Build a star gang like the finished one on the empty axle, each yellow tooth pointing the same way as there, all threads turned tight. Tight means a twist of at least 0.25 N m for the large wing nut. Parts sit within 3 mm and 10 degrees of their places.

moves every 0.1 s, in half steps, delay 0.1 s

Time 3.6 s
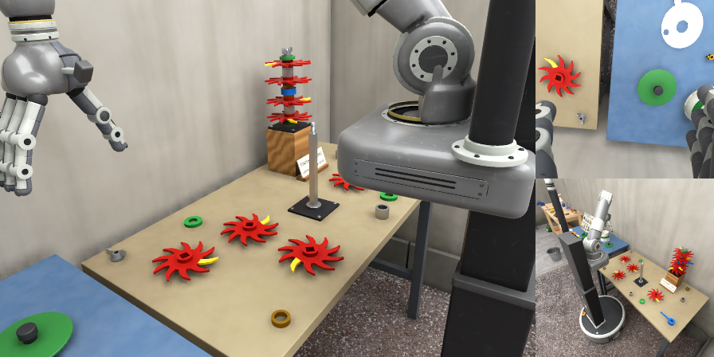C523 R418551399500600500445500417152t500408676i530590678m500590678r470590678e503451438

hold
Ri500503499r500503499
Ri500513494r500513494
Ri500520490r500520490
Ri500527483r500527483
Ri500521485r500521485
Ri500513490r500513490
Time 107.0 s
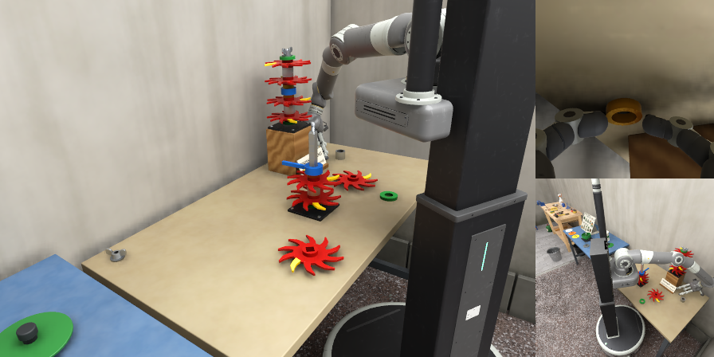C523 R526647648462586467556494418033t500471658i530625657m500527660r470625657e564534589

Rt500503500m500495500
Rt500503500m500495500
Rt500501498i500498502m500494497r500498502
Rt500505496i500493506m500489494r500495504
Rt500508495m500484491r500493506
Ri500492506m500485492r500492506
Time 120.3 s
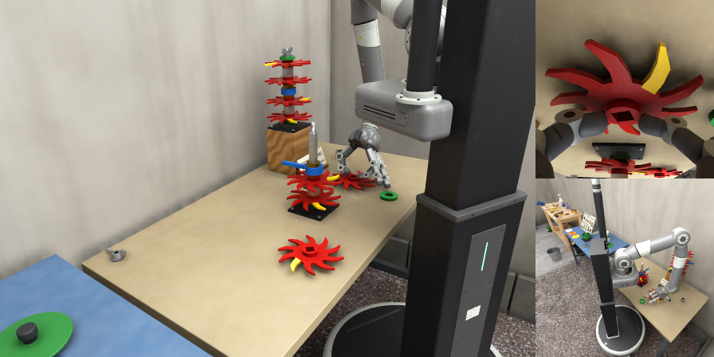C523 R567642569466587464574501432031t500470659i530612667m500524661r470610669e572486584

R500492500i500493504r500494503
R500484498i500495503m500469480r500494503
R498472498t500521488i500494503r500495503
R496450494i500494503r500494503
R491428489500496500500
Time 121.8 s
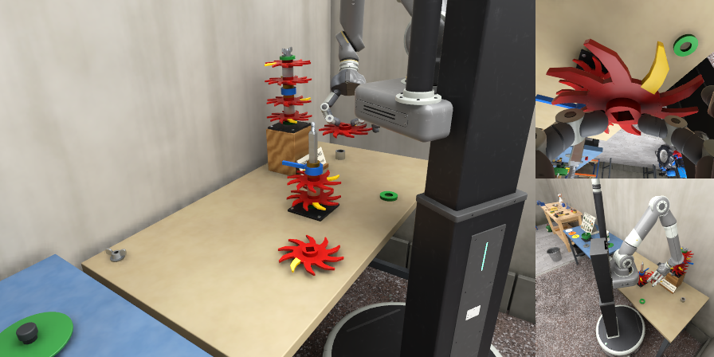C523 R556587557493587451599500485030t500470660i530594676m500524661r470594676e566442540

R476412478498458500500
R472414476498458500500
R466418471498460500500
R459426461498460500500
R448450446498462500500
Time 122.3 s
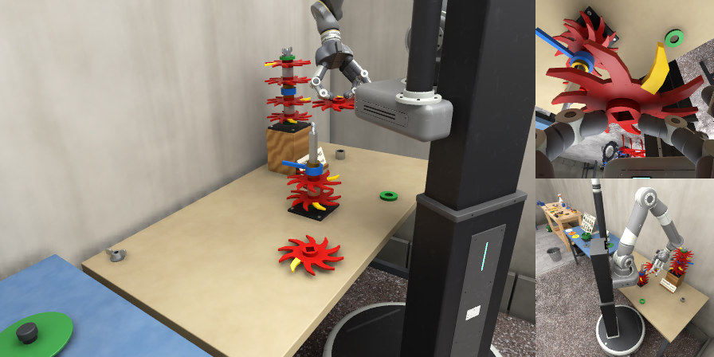C523 R549564549512587452597500525030t500470660i530594676m500524661r470594676e573433523

R439474435500464500500
R437498433500468500500
R439512435498474500500
R448520446498482500500
R459520457498488500500
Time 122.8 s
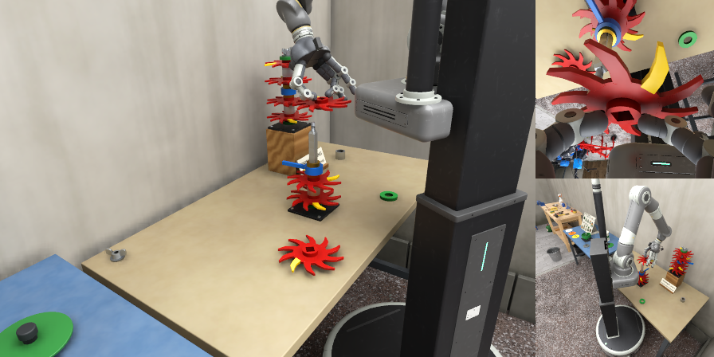C523 R533565532526587457586499551030t500470660i530594676m500524661r470594676e567433517

R474512472
R485506483500500502500
R493500492
hold
hold
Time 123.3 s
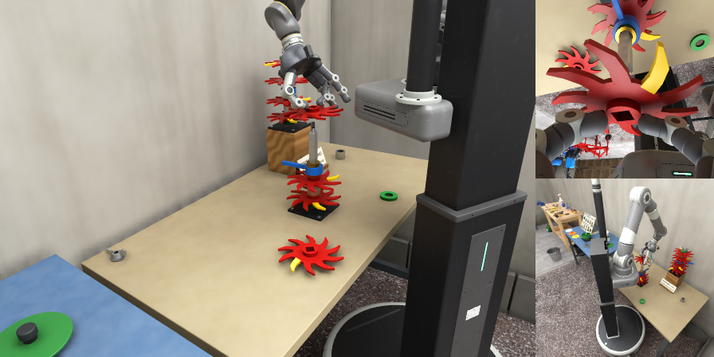C523 R528567527527587458585500553030t500470660i530594676m500524661r470594676e564434517

hold
R500504502498502504500
R500512504497504508500
R502520502
R502524500
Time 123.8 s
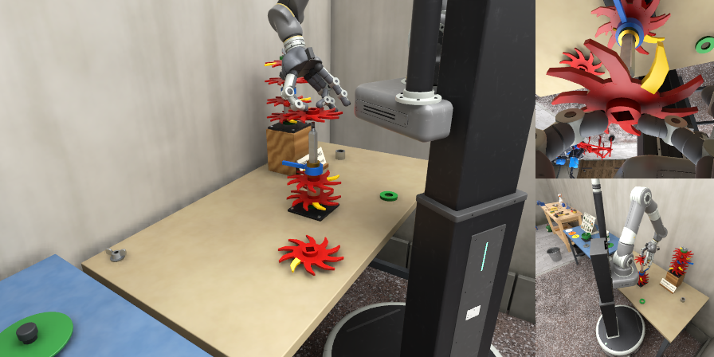C523 R529570527523587456586504551030t500470660i530594676m500524661r470594676e563435518

R500526500
R500524500
R500524502
R500524502
R500520500
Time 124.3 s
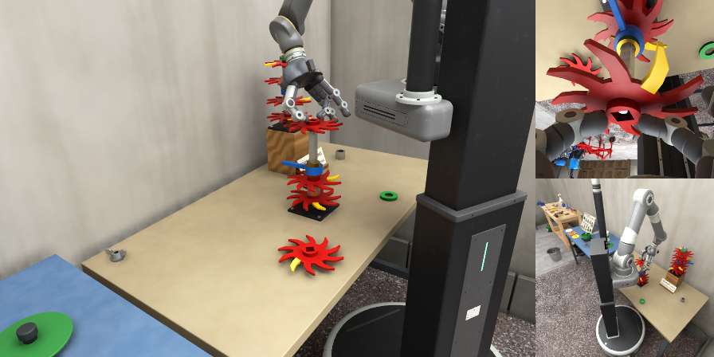C523 R528579527523587456586504551030t500470660i530594676m500524661r470594676e557438522

R500516500
R502514500
R500516500
R500522502
R500532502
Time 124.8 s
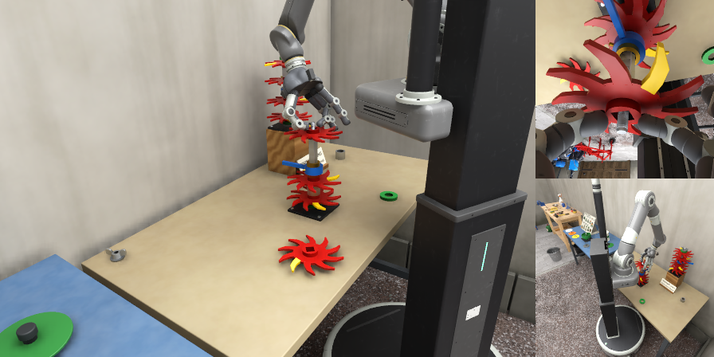C523 R529585527523587456586504551030t500470660i530594676m500524661r470594676e553441524

R500546500
R500556500
R500552502
R500540502
R502524500
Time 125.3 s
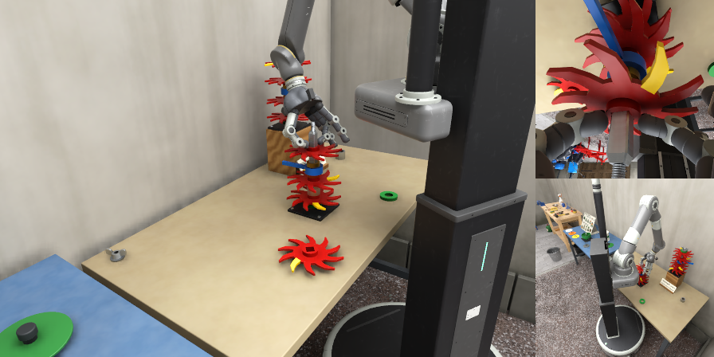C523 R528599527523587456586503551030t500470660i530594676m500524661r470594676e544449530

R502514500t500521487m500470481
R500510500
R500506500
hold
R500498500
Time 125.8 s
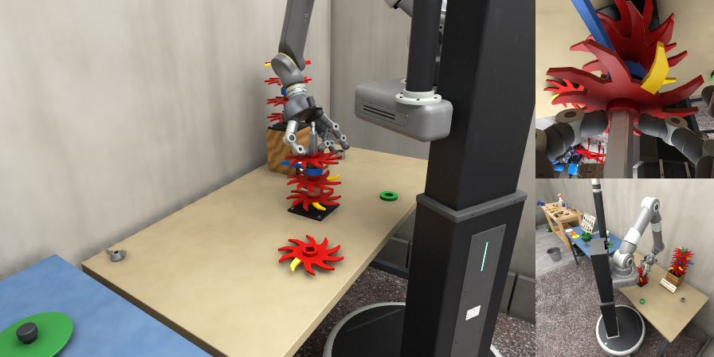C523 R529602527523587456586504551030t500470660i530594676m500524661r470594676e542452531

R500498500
hold
R500500500t500516491m500476487
Rt500506497m500491496
R500498500t500499500m500501500
R500494500t500498500m500502500
R500490500t500496500m500504500
R500486504t500494500i500506498m500507500r500506497
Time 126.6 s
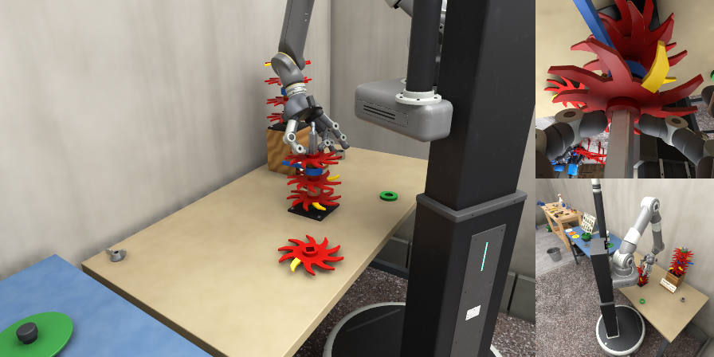C523 R528601527523587456586504551034t500469660i530594676m500526661r470594676e543451531

R497480512t500492500i500516492m500510501r500516491
R496468532t500494500i500517491r500517491
R502460552t500497500i500516490r500516490
R523456564i500515489r500513491
R545456569500502500500i500512491r500512491
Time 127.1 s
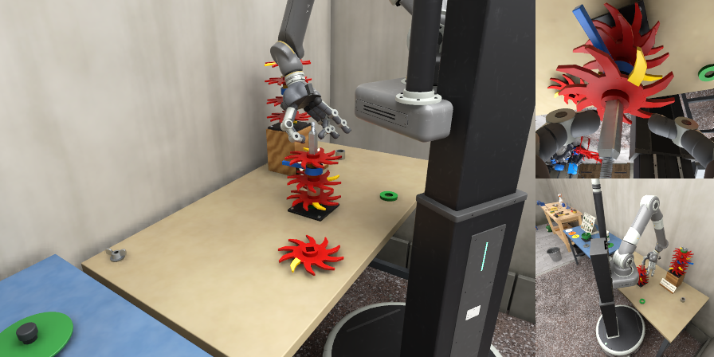C523 R530592538523587456586504551050t500462659i530617664m500535662r470616664e549447531

R563458565500508500500
R575462560500512498500i500503497r500504496
R579468558500514498500i500502498
R579472556500518498500i500503497r500502498
R579478558500520496500i500504496
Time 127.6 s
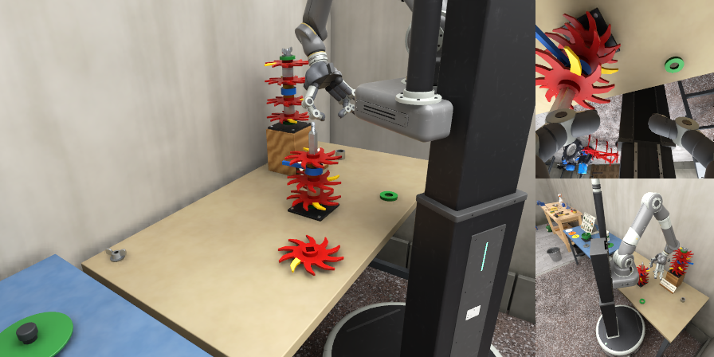C523 R550582555517587454592503540050t500462660i530622660m500536662r470620661e562441535

R579484562500520496500
R573494569500520496500i500504496
R568504573500522496500
R556516580502524496500i500505496
R545528585502526498500
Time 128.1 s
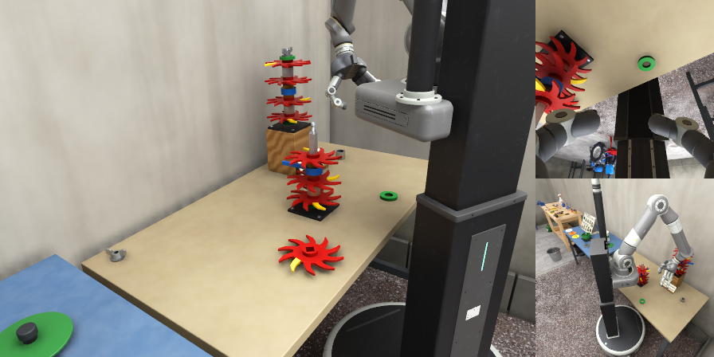C523 R569581574509587451598501519050t500462660i530623659m500536662r470623659e567445546

R529540586502526498500i500502498
R517548585500524498500
R506554584500524498500
R500558582502526498500
R494560581502526498500
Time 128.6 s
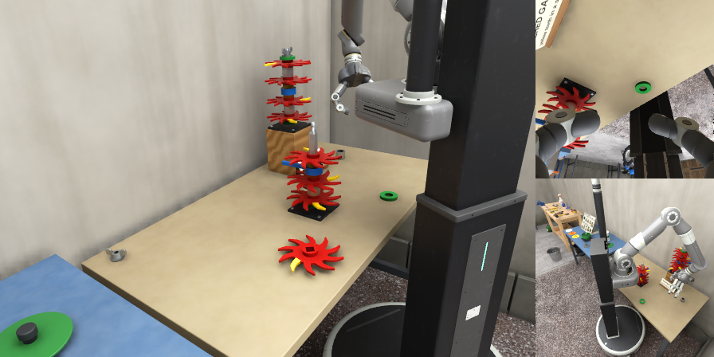C523 R573595598498586449600499494050t500462660i530625657m500536662r470623659e566462567

R490560579502524498500
R486562577502522498500
R484564577502522498500
R486564577502522498500
R488564577502520500500
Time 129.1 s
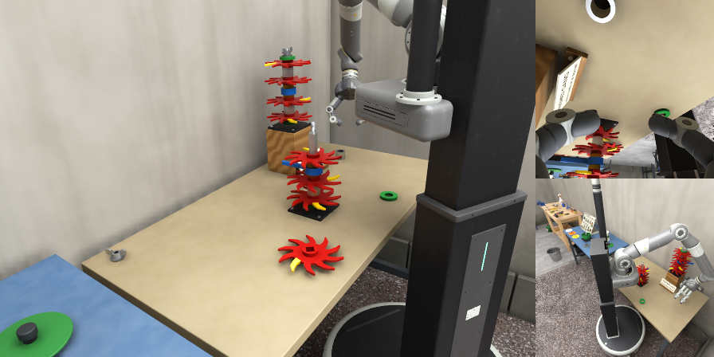C523 R570612620490586450596495473050t500462660i530625657m500536662r470623659e568486583

R490560577502516500500
R494556575504514500500
R499552562504512500500
R500544546
R498532526502504502500
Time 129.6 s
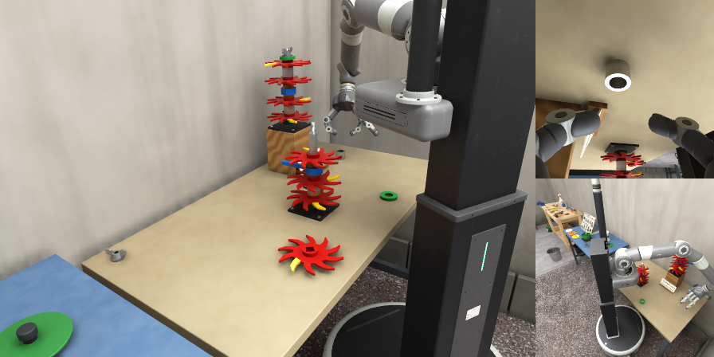C523 R570627638485586451592495462050t500462660i530625657m500536662r470623659e574510592

R497522510502502502500
R498512502
hold
hold
hold
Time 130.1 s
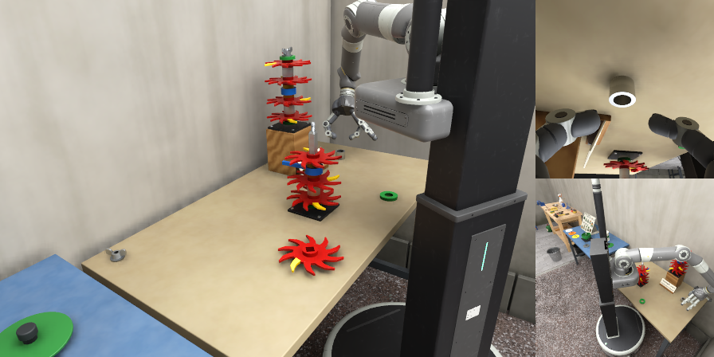C523 R569630640484586452592496462050t500462660i530625657m500536662r470623659e575513592

hold
hold
R498510494
R495522486
R492536479
R490542477
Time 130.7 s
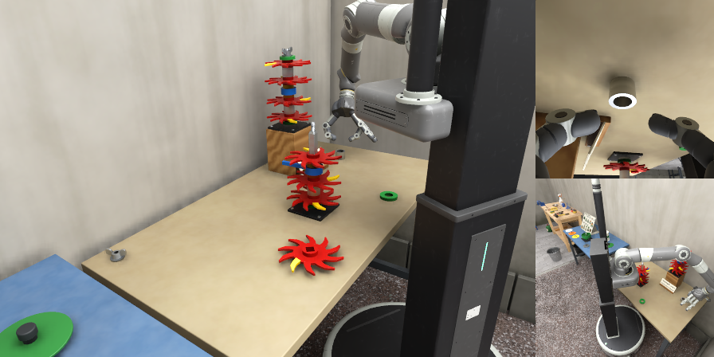C523 R569634638484586452592496462050t500462660i530625657m500536662r470623659e573515592

R492544477
R492538481
R493528485
R495516490
R498508496
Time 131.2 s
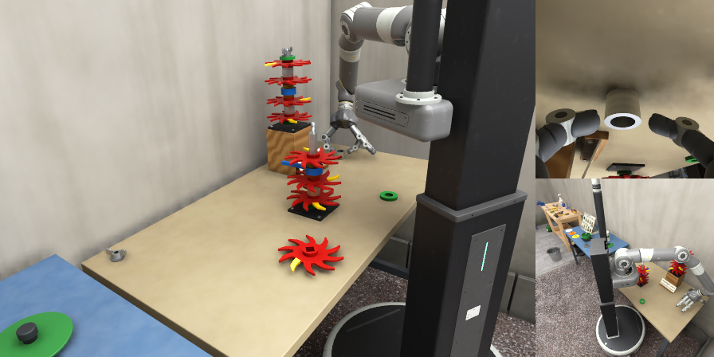C523 R566644632484586452592496462050t500462660i530625657m500536662r470623659e572518592

hold
hold
hold
R500500500t500505498m500495498r500502498
R500502500
hold
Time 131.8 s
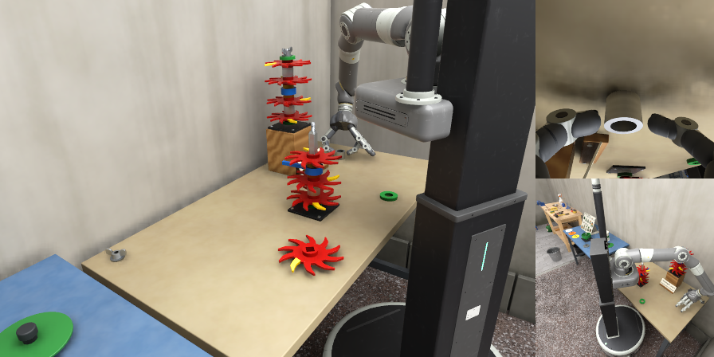C523 R566645632484586452592496462044t500465658i530625657m500532661r470623659e572519592

Rm500494499r500502498
R500500498m500495500
Rt500504500m500495500
Rt500506500m500499500
Rt500502500m500497499
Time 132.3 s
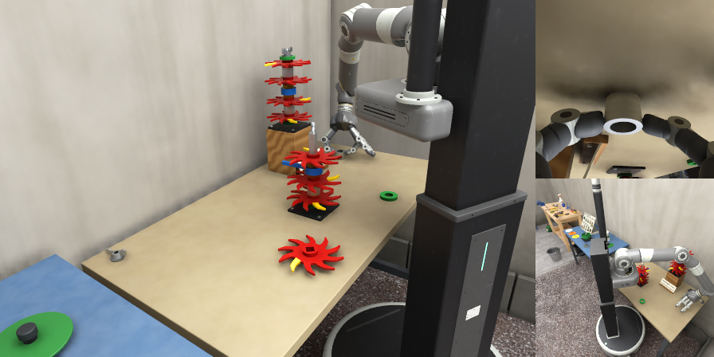C523 R566645632484586452592496462036t500468658i530625657m500527660r470622660e571519592

Rt500504498i500495504m500492496r500500499
Rt500506497i500493506m500486494r500496503
Rt500508497i500493506m500486494r500493505
Rt500508497i500492506m500486494r500494504
R500496500i500492506r500497502
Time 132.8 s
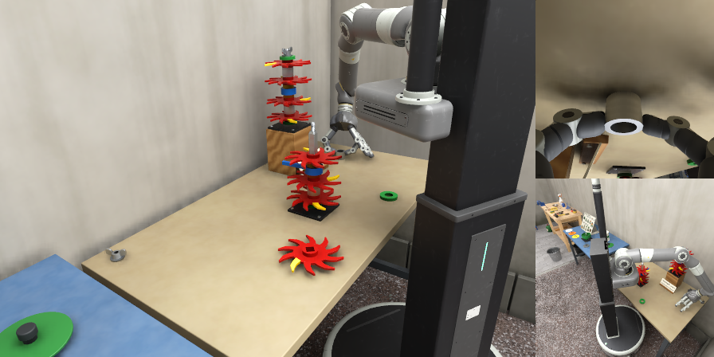C523 R566645632484586452592496462033t500469657i530616664m500526660r470609669e571519592

R500494500t500508497i500492506r500499500
R500492500i500492505
R500484500i500492505
R498472496i500493504r500504497
R497454484i500493504
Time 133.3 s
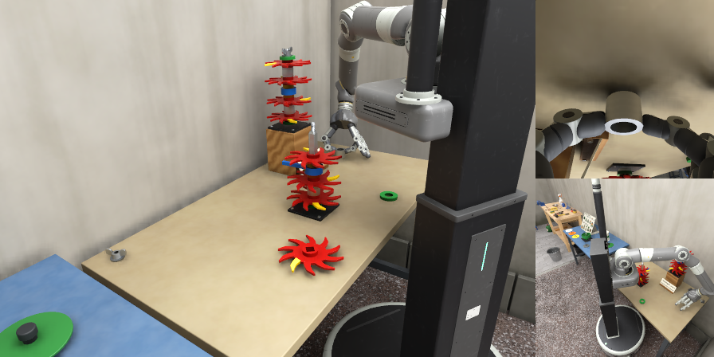C523 R566641631484587452592496461033t500469658i530604672m500526660r470603674e571515591

R498440468
R500430448500494500500i500496502
R505428433500486500500
R512428427498482498500i500497501
R518432422498478498500
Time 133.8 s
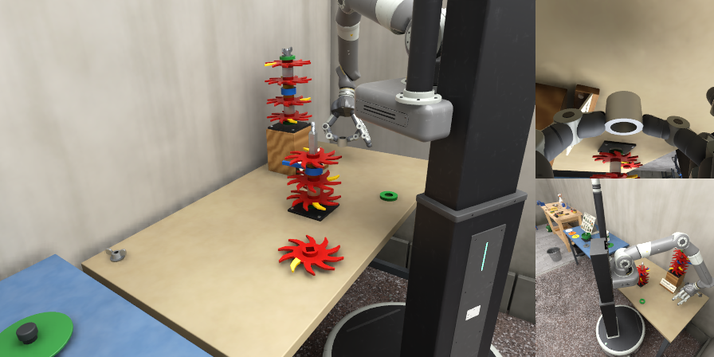C523 R567623617488587452595496469033t500469658i530598675m500526660r470602674e565490584

R524434422498476498500i500497501
R528434424498474500500
R530434425498472500500
R528436424498470498500
R524436424498468498500
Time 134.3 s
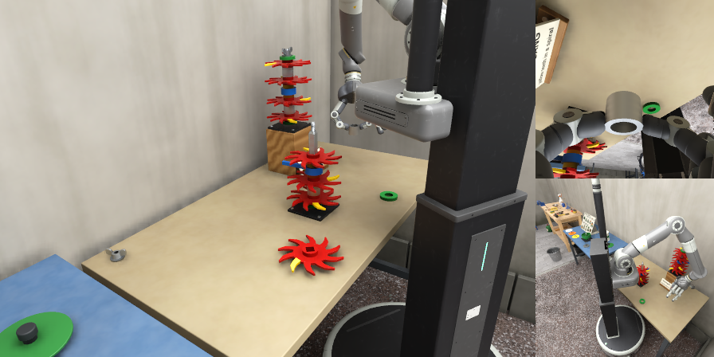C523 R575605595500587451600496493033t500469658i530595676m500526660r470602674e563467570

R520434424498468498500
R514434423498468498500
R506434423498466498500
R490434423498466498500
R478434425498466498500
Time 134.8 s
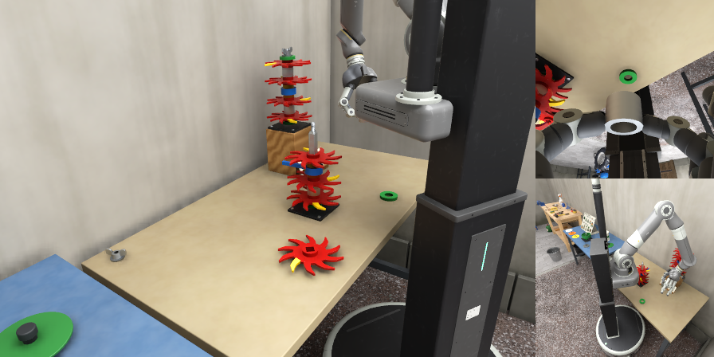C523 R577587574516587454597496524033t500469658i530595676m500526660r470602674e564447548

R464438429496466498500
R451442432496468498500
R439448435498470498500
R431454437498470500500
R427462437498470500500
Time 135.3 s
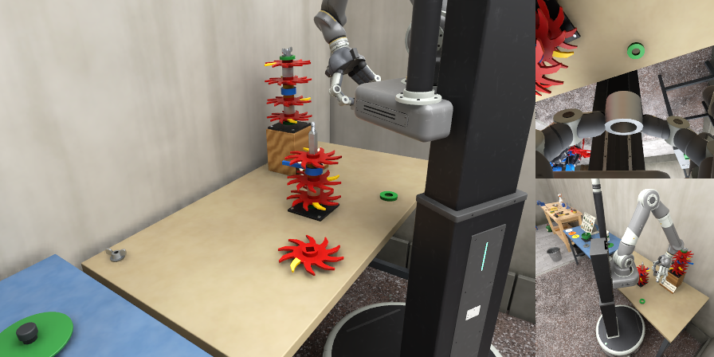C523 R563572555529587460585495552033t500469658i530595676m500526660r470602674e568435526

R423470438498472500500
R419480436498474500500
R419486436498476500500
R421496438498480500500
R427504439498484500500
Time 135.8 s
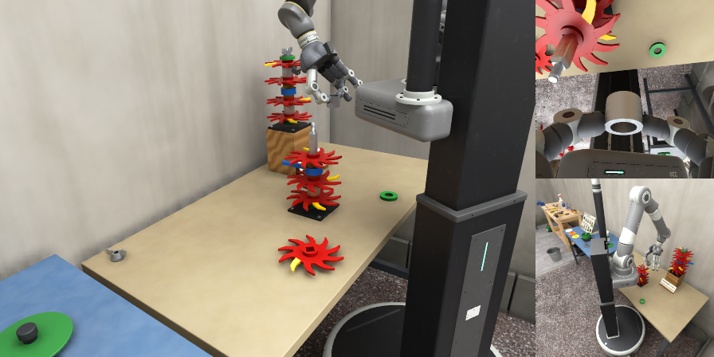C523 R541567537539587468570495572033t500469658i530595676m500526659r470602674e565434516

R438508449498490500500
R451510458500494502500
R466508471
R481506483
R492504495
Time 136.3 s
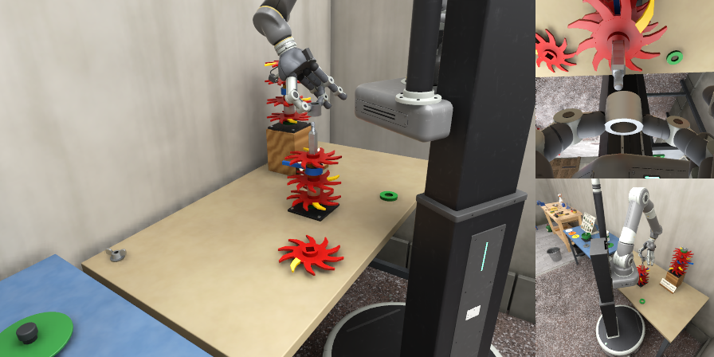C523 R529569527541587471565495576033t500469658i530595676m500526660r470602674e559436514

R498500500
R500498500
hold
R500500500
R502506500498500502500
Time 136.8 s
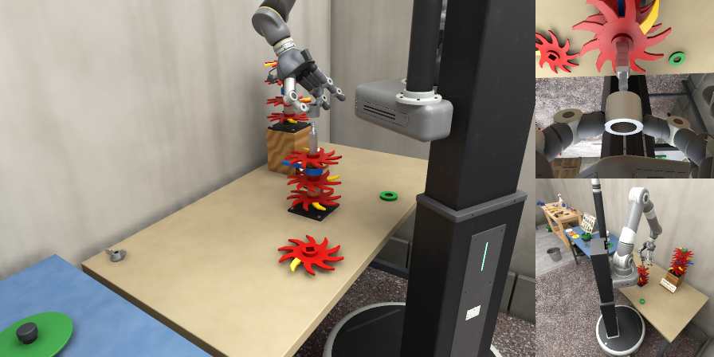C523 R529570527540587471565495576033t500469658i530595676m500526660r470602674e558436514

R502514500
R502522500498500502500
R500526500
R500526500
R500528500
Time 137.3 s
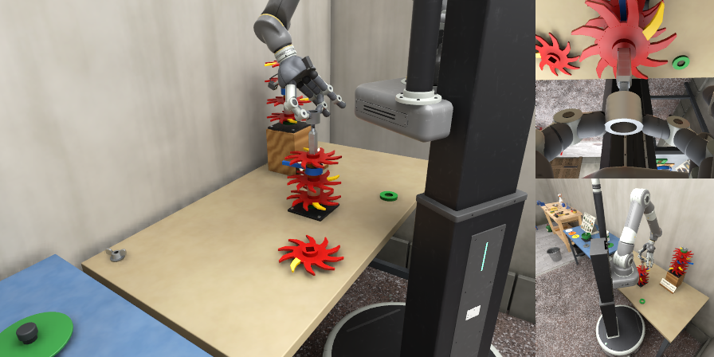C523 R529575526539587469565497576033t500469658i530595676m500526660r470602674e556438516

R500528500
R500526500
R500522502
R502520502
R500518500t500509496i500499500m500487495r500506496
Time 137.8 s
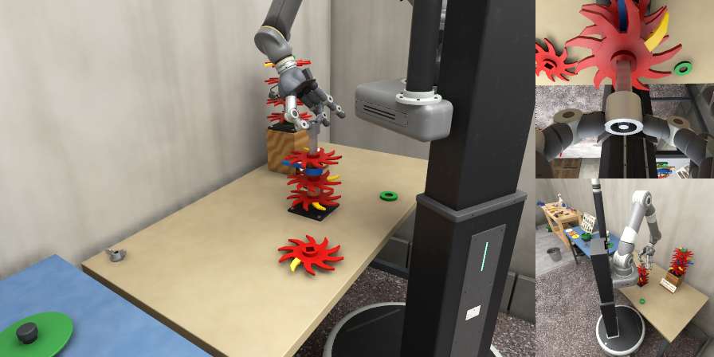C523 R529583527539587469565497576033t500469658i530595676m500526660r470602674e550442518

R500518500
R500524500
R500532500
R500540500
R500542500
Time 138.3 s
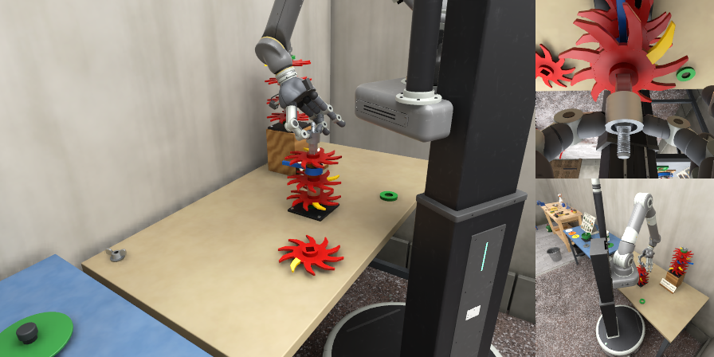C523 R529592526539587469565497576033t500470657i530594676m500526660r470603674e544446521

R500532500
R502520500
R500512500
R500510500
hold
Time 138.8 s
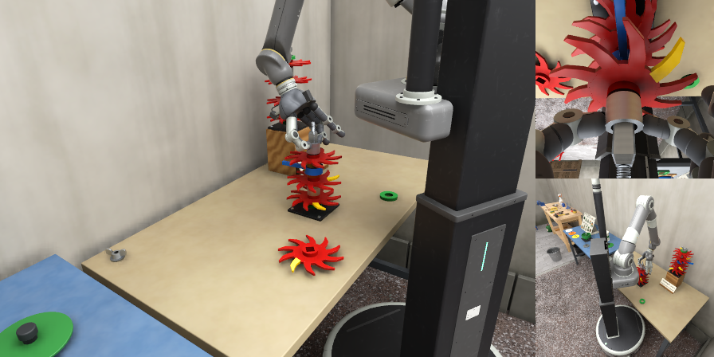C523 R529598526539587469565497576033t500470657i530594676m500526660r470603674e540450522

hold
hold
Rt500506498m500489496r500504497
R500498500t500502499m500496499r500502499
R502494500t500499500m500501500r500501500
R500490500t500498500m500502500
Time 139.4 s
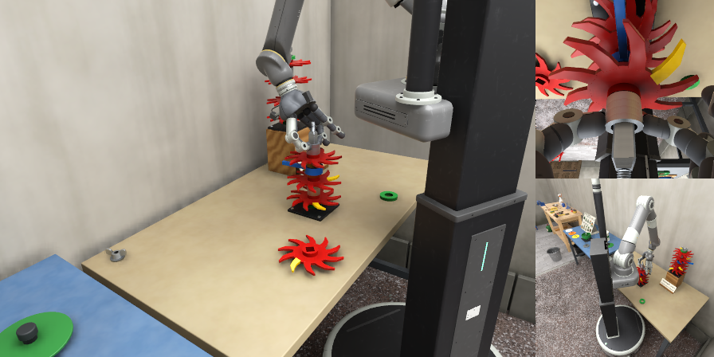C523 R529598526539587469565497576035t500469657i530594676m500527661r470602674e540450522

R496484504t500497500m500503500
R487478509t500496500m500504499r500499500
R465472517t500496500i500514493m500505499r500511493
R443470518i500520489m500504500r500514491
R420474506500496500500t500498501i500517490r500512491
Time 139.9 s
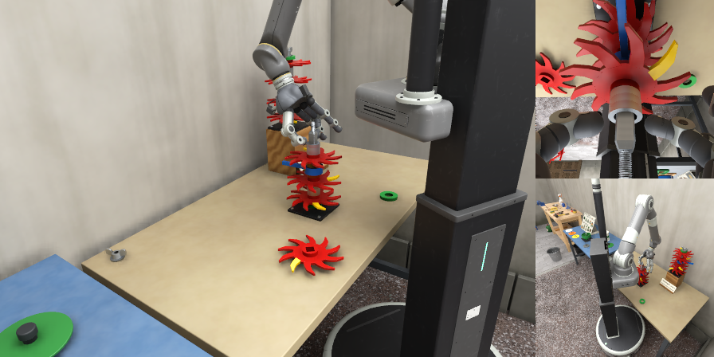C523 R523592529539587470565497576044t500465657i530602673m500533660r470608670e541449521

R405480487500492500500i500515490r500508494
R401486466500488498500i500511492r500509492
R406492449498484500500i500509493r500508493
R419498434498480502500
R432498421500478502500
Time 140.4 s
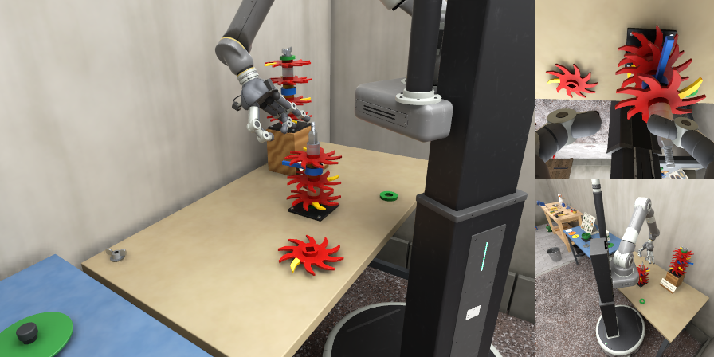C523 R500587523542587473558497581047t500464658i530622660m500534660r470619662e533454517

R449498408500478500500i500501499
R468500398498476500500
R492504396498474502500
R514504397498474502500
R530508397498474502500
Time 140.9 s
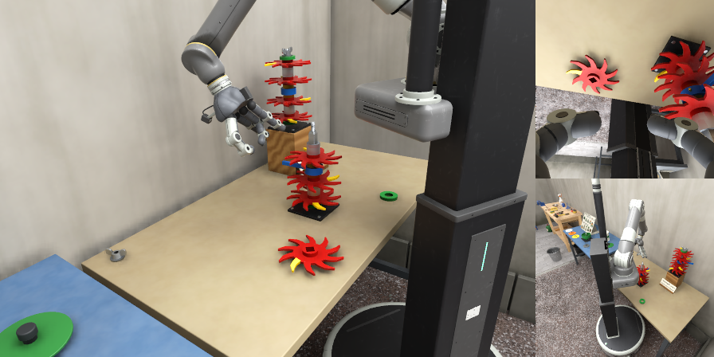C523 R489588495547587484535498594047t500463658i530624657m500534660r470620661e527458502

R538516401498474500500
R545528408498474500500
R548542416498476500500
R547560430498478500500
R542576447500478500500
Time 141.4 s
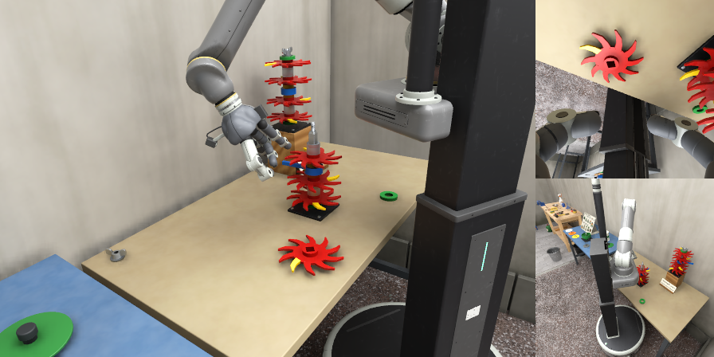C523 R501596469550586495511499599047t500463658i530624657m500534660r470620661e525461488

R531588463500480500500
R524592478498484502500
R519582490498490502500
R514564497498494502500
R510544499
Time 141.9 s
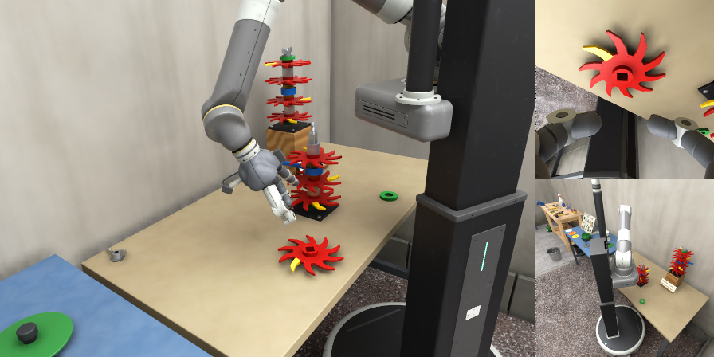C523 R508619462551586502496500600047t500463658i530624657m500534660r470620661e517475481

R506526500
R504512500
hold
hold
hold
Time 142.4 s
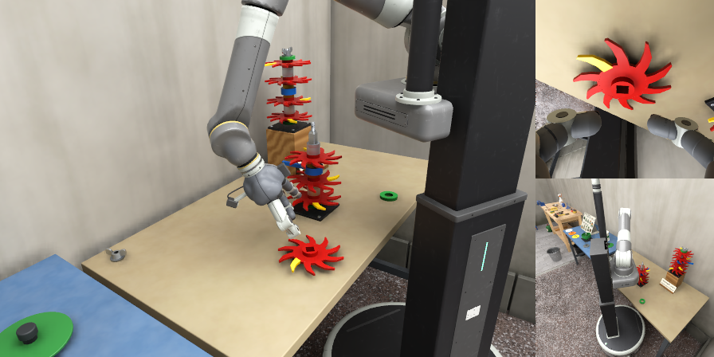C523 R509625462550587502495500600047t500463658i530624657m500534660r470620661e516477481

R506514502
R516530501
R524544498
R530552498
R530552500
